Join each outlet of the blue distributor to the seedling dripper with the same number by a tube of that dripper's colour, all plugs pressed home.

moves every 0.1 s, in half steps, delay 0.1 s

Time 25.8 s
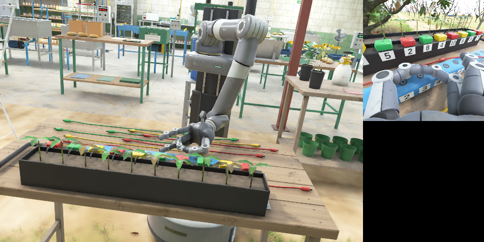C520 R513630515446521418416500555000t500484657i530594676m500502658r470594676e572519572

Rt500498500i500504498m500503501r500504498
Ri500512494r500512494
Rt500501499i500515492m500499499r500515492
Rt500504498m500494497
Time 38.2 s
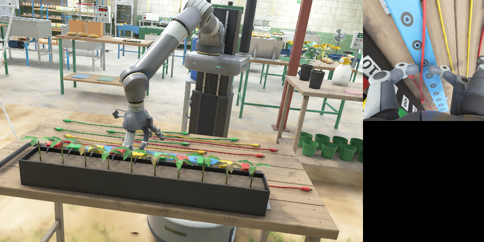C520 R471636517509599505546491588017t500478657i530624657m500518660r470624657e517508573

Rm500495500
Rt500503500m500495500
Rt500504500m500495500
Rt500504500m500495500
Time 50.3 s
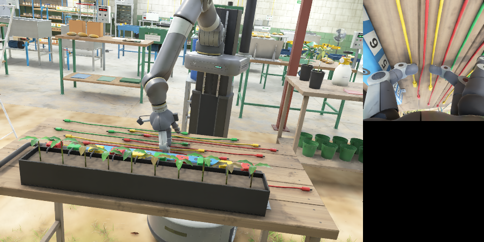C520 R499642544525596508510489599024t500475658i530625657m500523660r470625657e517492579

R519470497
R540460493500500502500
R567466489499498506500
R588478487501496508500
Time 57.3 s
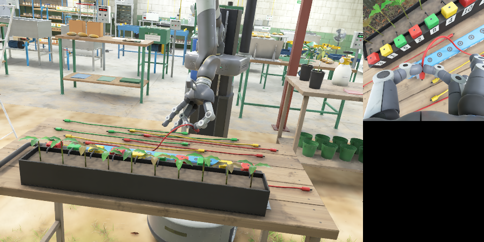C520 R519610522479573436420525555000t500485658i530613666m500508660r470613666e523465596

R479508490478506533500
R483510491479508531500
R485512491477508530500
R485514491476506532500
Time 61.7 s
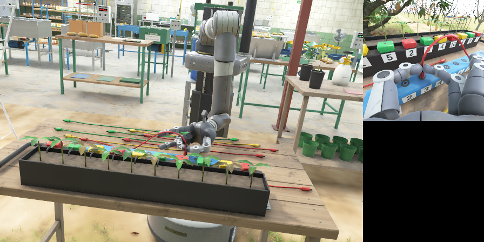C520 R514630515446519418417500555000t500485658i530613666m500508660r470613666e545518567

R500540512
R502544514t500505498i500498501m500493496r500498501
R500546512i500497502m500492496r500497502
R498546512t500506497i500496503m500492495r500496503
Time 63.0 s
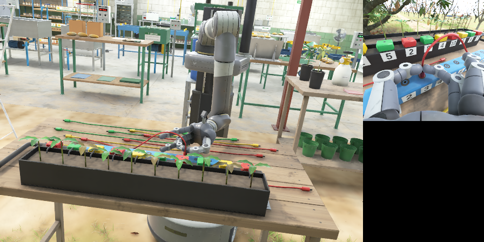C520 R514630514446521419417500555000t500485658i530600673m500508660r470600673e545517567

Ri500496502m500487492r500496502
R500502500t500504497i500505497m500493494r500505497
R500500500t500496500i500516490m500505498r500516490
Rt500491500i500524485m500514499r500524485
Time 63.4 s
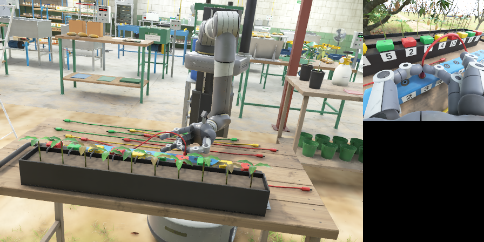C520 R514630514446521419417500556000t500485658i530600674m500508660r470600674e545517567

R504498503t500490501i500519487m500515501r500519487
R513492520i500513490r500513490
R522484540m500504501
R521468556502500500500e513470506
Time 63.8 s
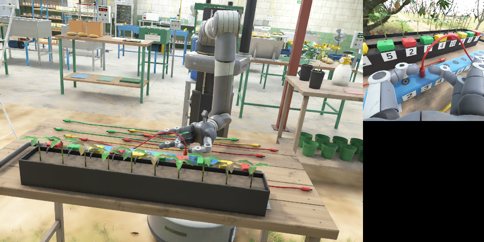C520 R516628517446521419417500556023t500476658i530621660m500522660r470621660e547515568

R513456565504500499500e504452511
R492450568515500496500
R471450564525498496500
R446462545532498493500
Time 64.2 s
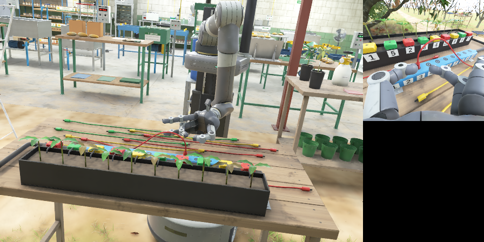C520 R517619531447529420416497555024t500475658i530625657m500523660r470625657e544499572

R423478525534500492500
R409488513536500492500
R403492512538500492500
R400492513538500492500
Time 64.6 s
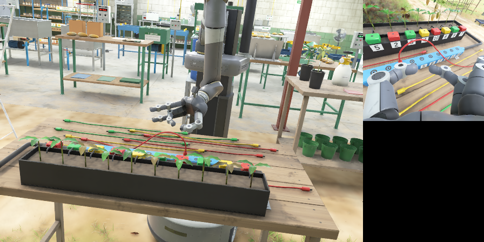C520 R500615537449551430416488552024t500475658i530625657m500523660r470625657e528479583

R399490511538502492500
R396490513536502490500
R394490512534502490500
R392490514532502489500
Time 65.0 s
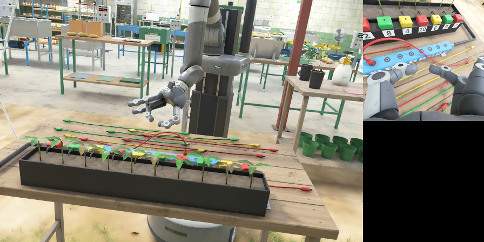C520 R477613540452570447415479548024t500475658i530625657m500523660r470625657e518467595

R394492512530500489500
R394492512528500489500
R394492514526500488500
R394492512522498488500
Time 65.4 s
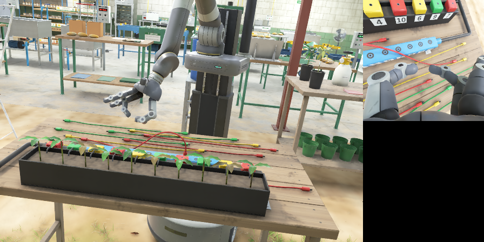C520 R454612543458583463413476543024t500475658i530625657m500523660r470625657e511465600

R394492514518498487500
R394492514516498487500
R394492512517496485500
R396500513515492484500
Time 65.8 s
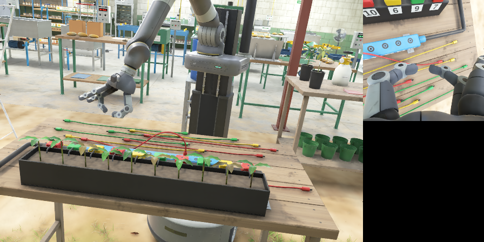C520 R431610546468591475410479538024t500475658i530625657m500522660r470625657e499470602

R400514513513492484500
R419546511511492482500
R444578505511490482500
R471596501508492487500
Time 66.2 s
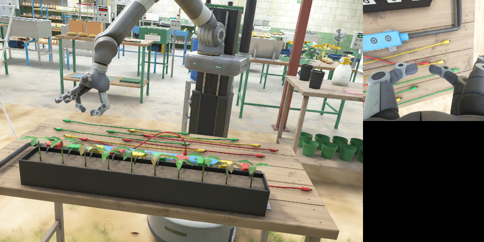C520 R411617549482597483405488530024t500475658i530625657m500523660r470625657e482486603

R492598499503496494500
R502584500500498498500
R504566501
R502548500
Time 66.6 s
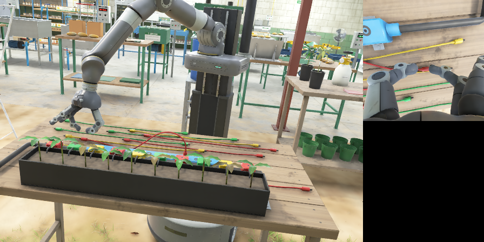C520 R409636549488598486404492526024t500475658i530625657m500523660r470625657e475501600

R500536498
R500532498
R503530505
R508518526
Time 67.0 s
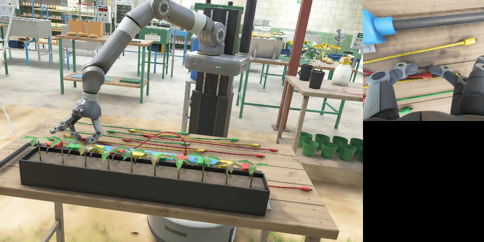C520 R409645549488598486404492526024t500475658i530625657m500523660r470625657e474507599

R514504547
R519500558502500500500
R517498554509500497500
R510490534519500495500
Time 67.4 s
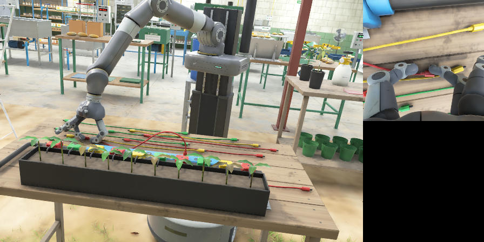C520 R412646559488598487404491526024t500475658i530625657m500523660r470625657e473501602

R506480513530496493500
R502474500532488493500e529520460
R500474498529480495500
R498476500523472496500
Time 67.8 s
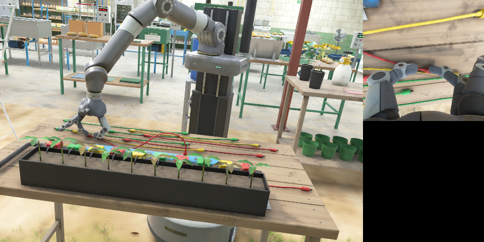C520 R413642562492600506402491518024t500475658i530625657m500523660r470625657e479504595

R500480498518468499500
R500484500514466500500
R500486500510464500500
R500488500506464501500
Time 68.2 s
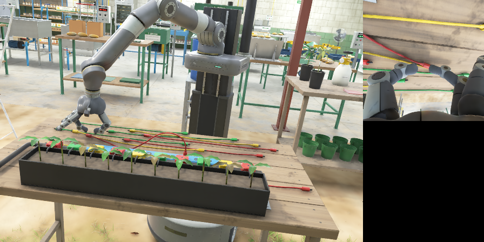C520 R413638562490598516401491493024t500475658i530625657m500523660r470625657e481504593

R500490498506464501500
R502490498504464501500
R500490500504464501500
R500492502502466500500
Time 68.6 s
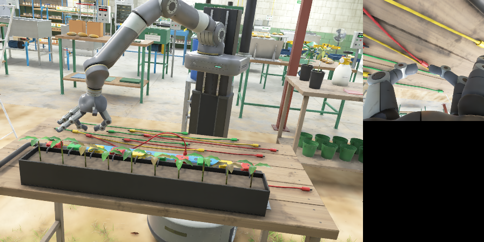C520 R413635562485598516407491465024t500475658i530625657m500523660r470625657e482500594

R500494500502464502500
R502496502502464502500
R502496502502464500500
R500496502500464500500
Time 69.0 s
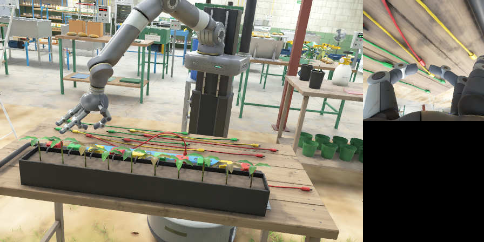C520 R413634562480597513420491441024t500475658i530625657m500523660r470625657e482496596

R500498502500466500500
R502498502500466500500
R500498502500464500500
R499498504500464500500
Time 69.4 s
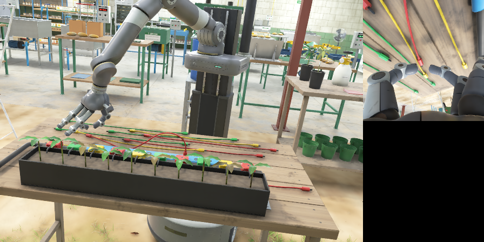C520 R413634563477597507439491421024t500475658i530625657m500523660r470625657e480492599

R499500504500464500500
R501502504500464500500
R501502504500466500500
R503508509500474500500
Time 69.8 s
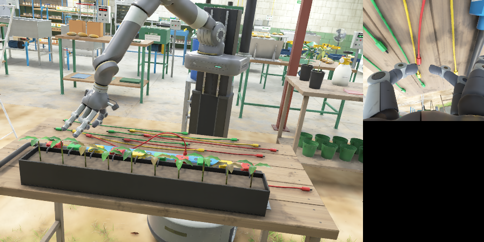C520 R413634563476597501463492407024t500475658i530625657m500523660r470625657e477490604

R502512513500482500500
R500510510500490500500
hold
hold
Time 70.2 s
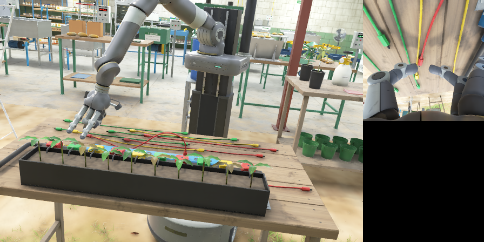C520 R413636565476597498475492404024t500475658i530625657m500523660r470625657e476490606

hold
R500520498500512500500
R499538496500520500500
R499542496500518500500
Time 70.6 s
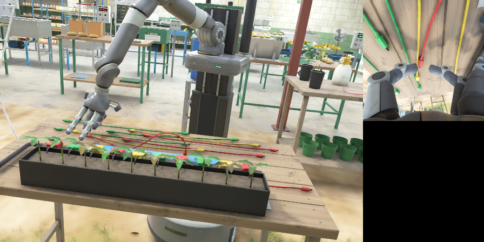C520 R413640565476597500467492406024t500475658i530625657m500523660r470625657e476494603

R498532498500512500500
R500526502
R500522498
R502516498
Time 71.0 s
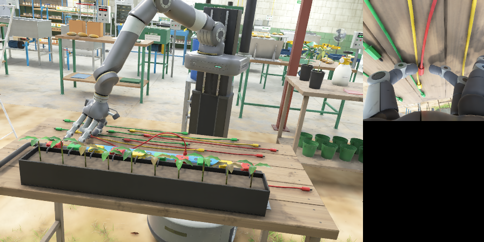C520 R413646565476597501462492408024t500475657i530625657m500523660r470625657e475499601

Rt500500501
hold
Rt500499503
hold
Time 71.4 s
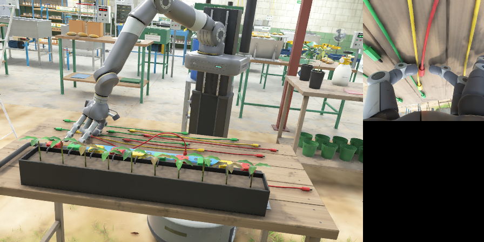C520 R413646565476597501462492408023t500476656i530625657m500523660r470625657e475499601

hold
Rt500498502m500495500
hold
Rm500495500
Rm500495500
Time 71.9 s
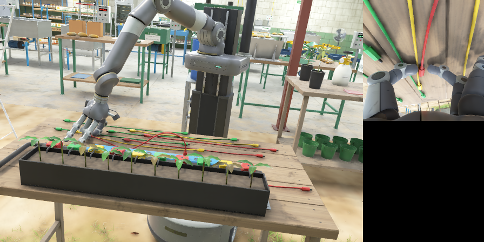C520 R413646565476597501462492408019t500475656i530625657m500518660r470625657e475499601

Rm500495500
Rm500495500
Rm500495500
Rm500495500
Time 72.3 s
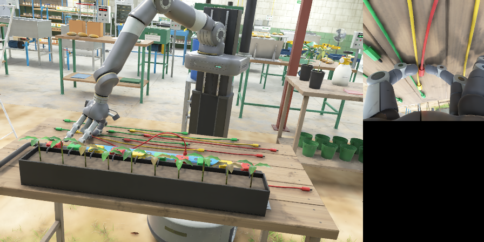C520 R413646565476597501462492408014t500475656i530625657m500512660r470625657e475499601

Rm500495500
Rm500495500
Rm500495500
Rt500502502m500498499
